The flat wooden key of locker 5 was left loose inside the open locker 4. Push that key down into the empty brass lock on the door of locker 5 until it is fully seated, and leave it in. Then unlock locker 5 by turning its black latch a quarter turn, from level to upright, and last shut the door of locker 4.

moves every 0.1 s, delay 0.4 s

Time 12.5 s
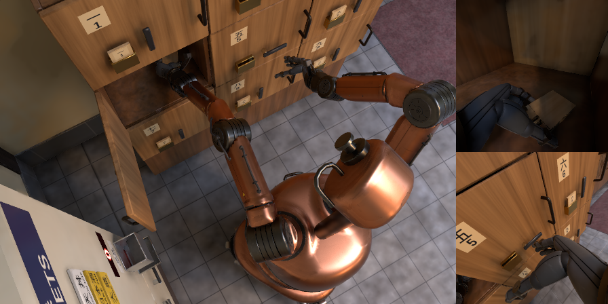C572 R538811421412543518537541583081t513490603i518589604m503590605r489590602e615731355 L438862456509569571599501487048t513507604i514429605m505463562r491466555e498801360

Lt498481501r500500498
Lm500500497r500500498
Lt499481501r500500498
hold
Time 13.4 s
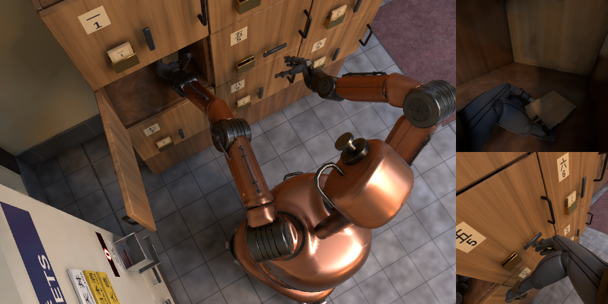C572 R539811421412543518537541583081t513490603i518589604m503590605r489590602e615731355 L438861456509569571599501487041t514501606i514432605m505463556r491466549e498801360

L491495487491513502500
L491495486491514503500
L491496486490515504500
L492497486490515504500
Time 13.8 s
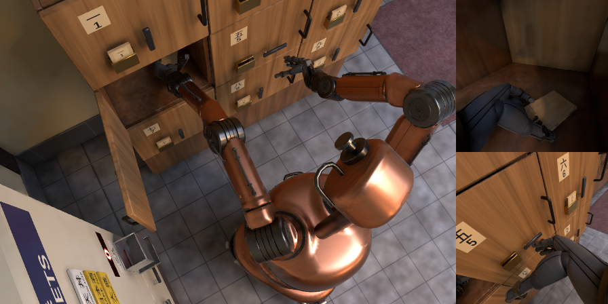C572 R538811421412543518537541583081t513490603i518589604m503590605r489590602e615731355 L437861453514574566598500479041t512501606i513432605m505463553r491465548e494797358

L493498487490515505500
L494498488491515505500
L496499489491515506500
L497499490491515506500
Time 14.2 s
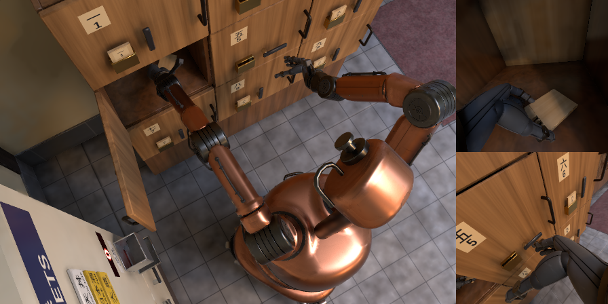C572 R538811421412543518537541583081t513490603i518589604m503590605r489590602e615731355 L433860446522583550591500459041t512501606i513432605m505462553r491464548e483793352

L498498491491515507500
L498499491492515507500
L500499492493515508500
L501500493493515508500
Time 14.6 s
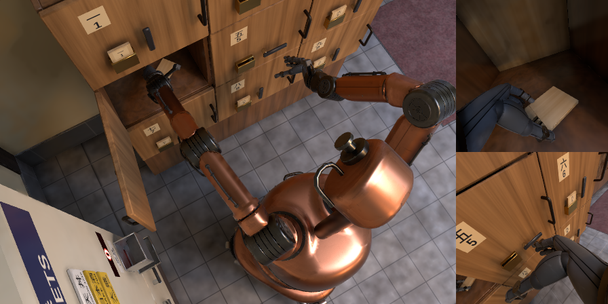C572 R538811421412543518537541583081t513490603i518589604m503590605r489590602e615731355 L431860441524591533580500440041t512501606i513432605m505462553r491464548e476793347

L501499493493515509500
L501499494493515509500
L502499494494515509500e496499497
L502500495495515510500
